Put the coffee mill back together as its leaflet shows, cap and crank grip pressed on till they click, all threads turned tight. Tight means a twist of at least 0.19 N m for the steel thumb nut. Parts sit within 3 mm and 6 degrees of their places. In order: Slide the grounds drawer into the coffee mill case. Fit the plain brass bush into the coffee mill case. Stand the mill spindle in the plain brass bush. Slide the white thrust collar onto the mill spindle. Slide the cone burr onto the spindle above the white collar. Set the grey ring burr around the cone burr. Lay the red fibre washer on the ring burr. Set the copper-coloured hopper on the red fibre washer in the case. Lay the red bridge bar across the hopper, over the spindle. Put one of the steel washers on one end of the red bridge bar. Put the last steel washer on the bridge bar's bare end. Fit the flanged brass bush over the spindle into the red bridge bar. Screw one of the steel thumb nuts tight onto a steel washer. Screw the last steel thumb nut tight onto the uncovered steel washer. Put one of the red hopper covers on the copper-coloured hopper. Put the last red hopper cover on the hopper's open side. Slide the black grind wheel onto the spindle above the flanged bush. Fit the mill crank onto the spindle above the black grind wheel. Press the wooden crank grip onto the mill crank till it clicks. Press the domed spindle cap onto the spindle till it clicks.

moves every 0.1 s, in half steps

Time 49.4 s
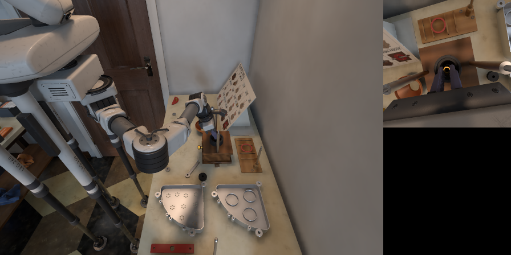C542 R525668416538593500499500400014e469599334

hold
hold
hold
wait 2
R499500498499502503500
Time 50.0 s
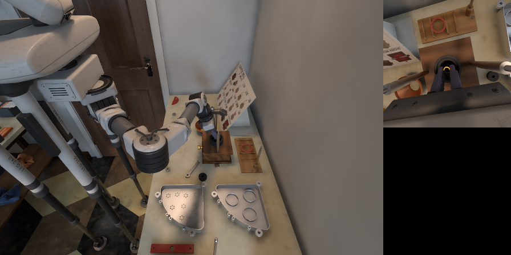C542 R525668416538593500499500400014e469599334

R501500497
R502500499
R503500501
R501498502
R499498503
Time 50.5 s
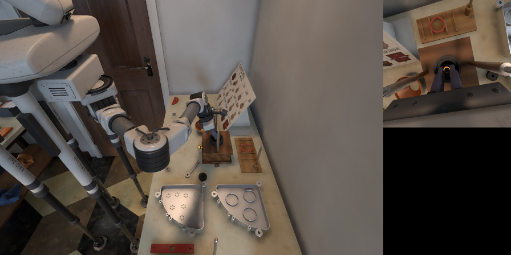C542 R525668416537593499498500400014e469599335

R499500503
R496500501
hold
R497500497
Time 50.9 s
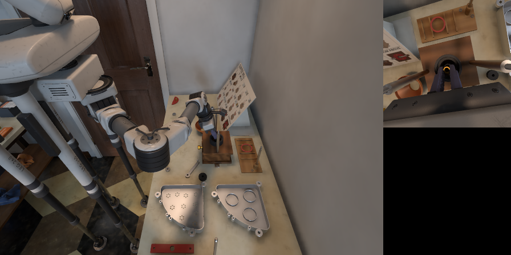C542 R524668417537593499498500400014e469598335

R500500496
hold
R503500497
R504500499
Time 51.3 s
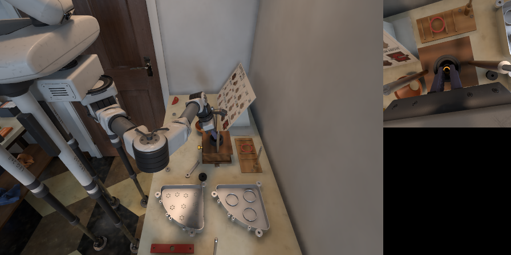C542 R524668416537593499498500400014e469598334

R504502500
R504502505
R500500506
R498500505
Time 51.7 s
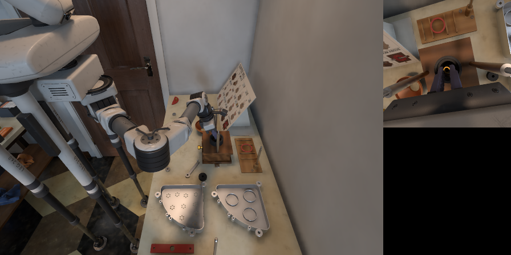C542 R525668416537593499498500400014e469599335

R496500501
R496500500
R495500498
R497500497
